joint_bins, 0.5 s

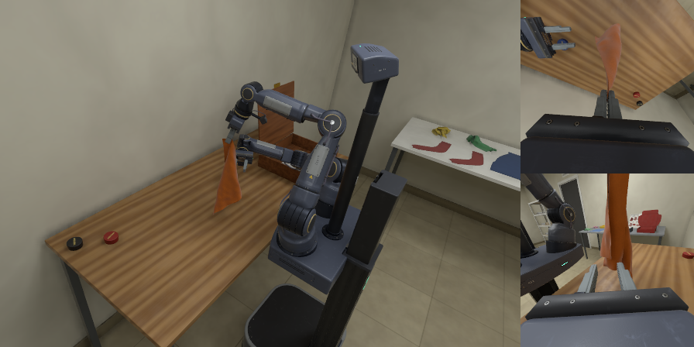R joints 35 101 95 65 -35 95 -81, 485 -23 194, -54 84 -10, 84 54 0, 36. L joints -86 53 -102 86 -152 -79 -165, 453 112 412, 31 15 -94, -44 90 0, 2. Torso joints 592. Base. Camera -251 997 1006, 43 -71 -55, -81 -57 11

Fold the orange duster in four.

128 128 128 128 128 128 128 83 128 128 128 128 128 128 128 0 128 128 128 128
